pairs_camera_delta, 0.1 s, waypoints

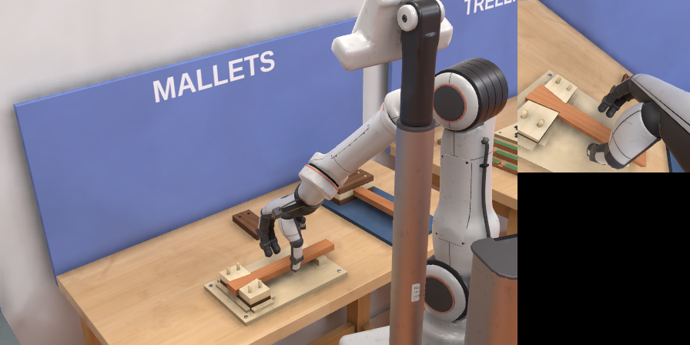R 58 200 1617, 6 90 44, -56 -33 76, 69, tips 21 22 177, 33 111 178, 9 112 178, -14 58 91, -30 55 83. Base. Camera 973, -6 -89 -45

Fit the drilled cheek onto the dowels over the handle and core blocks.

position x=-7 y=-26 z=+13 rotation rx=+0.4 ry=+8.3 rz=+3.7 grip=+6 thumb thumb_x=+0 thumb_y=-4 thumb_z=+0 index index_x=+0 index_y=+3 index_z=+0 middle middle_x=+0 middle_y=+2 middle_z=+0 ring ring_x=+0 ring_y=-1 ring_z=+3 little little_x=+0 little_y=+1 little_z=+1 | base forward=+0 left=+0 turn_left=+0.0
